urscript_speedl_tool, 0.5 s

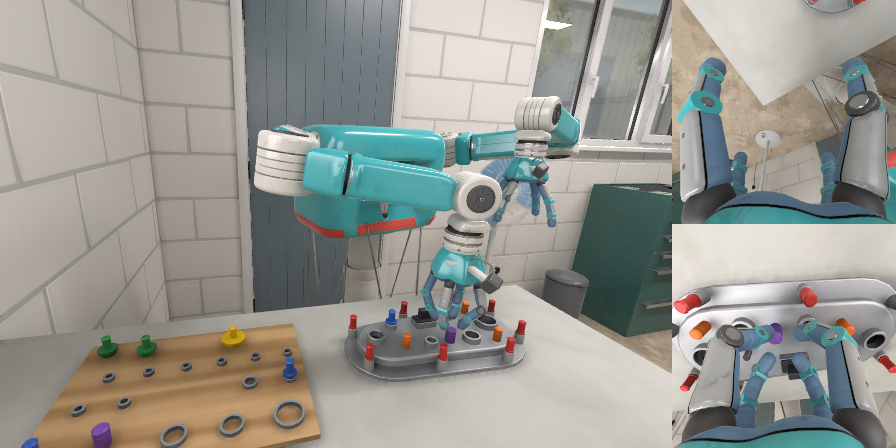R 206 298 486, -2 100 -1, -81 -1 59, 29, tips 0 -21 123, 21 0 123, 0 22 123, -22 0 123. L 417 161 705, 0 100 0, -86 0 -50, 126, tips 0 73 123, 73 0 123, 0 -73 123, -73 0 123. Base. Camera 1253, 1 27 96, 100 -4 0

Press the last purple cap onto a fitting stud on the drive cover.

speedl(in_tool([0.181, 0.109, -0.024, 0.00, 0.00, 0.00]), a=5) # right
rq_move(206) # right
set_thumb([0.000, 0.002, 0.001]) # right
set_index([-0.003, 0.000, 0.000]) # right
set_middle([0.000, -0.003, -0.001]) # right
set_ring([0.001, 0.000, -0.001]) # right
speedl(in_tool([0.000, 0.000, 0.000, 0.00, 0.00, 0.00]), a=5) # left
rq_move(0) # left
set_thumb([0.000, 0.000, 0.000]) # left
set_index([0.000, 0.000, 0.000]) # left
set_middle([0.000, 0.000, 0.000]) # left
set_ring([0.000, 0.000, 0.000]) # left
set_base([0.000, 0.000, 0.000])
